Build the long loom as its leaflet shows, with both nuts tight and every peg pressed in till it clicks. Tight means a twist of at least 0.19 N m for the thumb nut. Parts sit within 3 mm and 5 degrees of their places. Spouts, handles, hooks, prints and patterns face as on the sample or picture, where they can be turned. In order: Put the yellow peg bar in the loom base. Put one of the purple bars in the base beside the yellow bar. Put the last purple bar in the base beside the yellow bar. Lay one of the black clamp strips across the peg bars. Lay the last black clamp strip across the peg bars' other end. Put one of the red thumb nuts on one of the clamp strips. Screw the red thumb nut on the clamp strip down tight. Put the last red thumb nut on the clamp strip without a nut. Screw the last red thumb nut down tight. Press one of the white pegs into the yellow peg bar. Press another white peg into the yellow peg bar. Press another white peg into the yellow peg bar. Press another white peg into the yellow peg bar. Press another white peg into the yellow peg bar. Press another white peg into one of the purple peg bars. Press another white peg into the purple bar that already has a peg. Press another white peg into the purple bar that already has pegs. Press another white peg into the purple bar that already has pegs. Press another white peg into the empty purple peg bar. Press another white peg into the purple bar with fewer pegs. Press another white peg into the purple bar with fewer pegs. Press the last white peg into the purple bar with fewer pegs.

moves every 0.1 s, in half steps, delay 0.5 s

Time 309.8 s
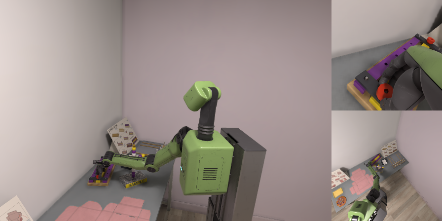C516 R395708555479597491461500592019t509529623i525563625m507565624r490543556e489660524

Rt500498500i500502500m500502500
R502502501t501497500i500503500m500503500
Rt501496500i500504500m500504500
R500500500500500500500t503494501i500506500m500504501r500498504
Rt505496501r500499505
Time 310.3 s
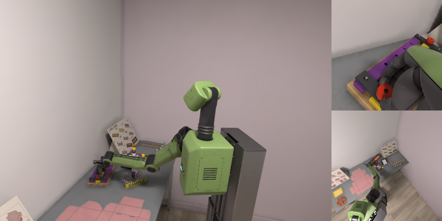C516 R395708555479597491461500592020t509529623i524563625m507565624r490543556e489660524

Rm499502501r500499505
Rt503500500r500499506
hold
Rr500499504
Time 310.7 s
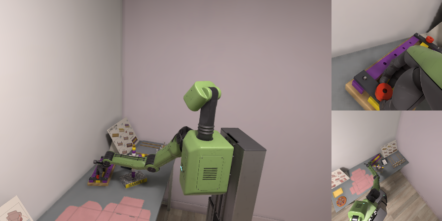C516 R395709556479597491462500593027t509525624i524566625m507568624r490543556e489660525

Rt501500500
Ri499500500
hold
hold
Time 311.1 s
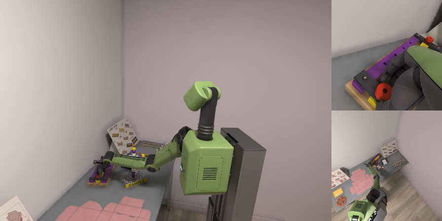C516 R395709556479597491462500592035t514521624i524571625m506571625r490541562e489660525

R498494499e500494500
R498484499e500482500
R500472500e500470500
R501460498e500462500
R501452498e502458501
R502446501e500456503
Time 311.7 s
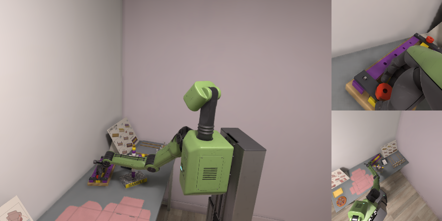C516 R395709556479597491462500592034t515522624i523571625m506571625r490540566e489660525

R502450501e500456503
R500452500e500456500
R500456500e500456500
R500458500e500456500
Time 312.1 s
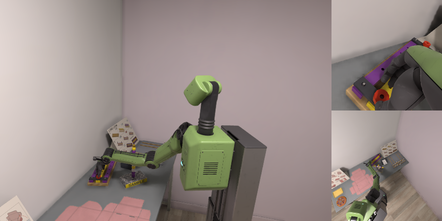C516 R395701556479597491462500592034t515522624i523571625m506571625r490540566e489655524

R500456500e500458500
R500456500e500458500
R500456500e500458500
R500456500e500458500
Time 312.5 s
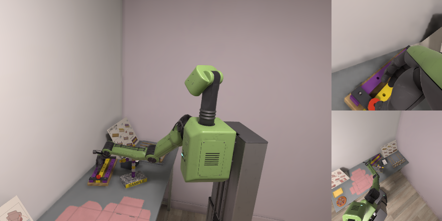C516 R395690556479597492462500593034t515522624i523571625m506571625r490540566e489645525

R501456498e500458500
R501458498e500458500
R500458500e500458500
R500458500e500458500
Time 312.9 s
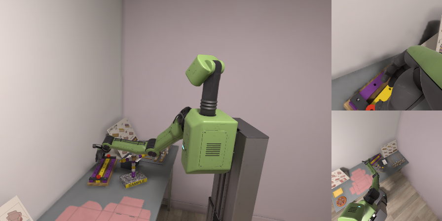C516 R395681556479597492462500593034t515522624i523571625m506571625r490540566e489635525

R500462500e500458500
R500470500e500462497
R500482500e501476498
hold
